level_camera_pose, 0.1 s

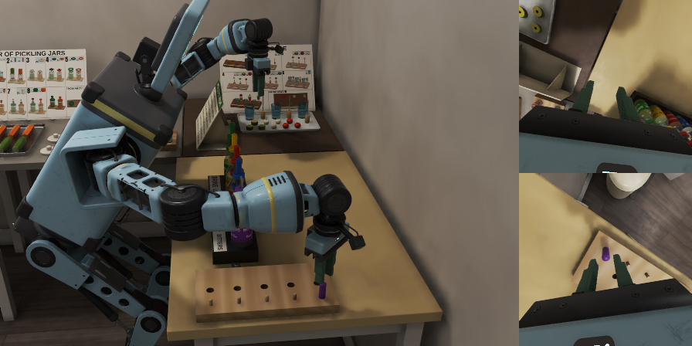R 155 769 988, -1 100 0, -62 0 -79, 29. L 1 601 1788, 0 100 -1, 33 -1 -94, 42. Base. Camera 861, 0 46 89, 100 -1 0
R539692497499600500438500421029 L500650697500600499533499406042 B500500500

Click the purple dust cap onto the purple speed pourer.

R539696497
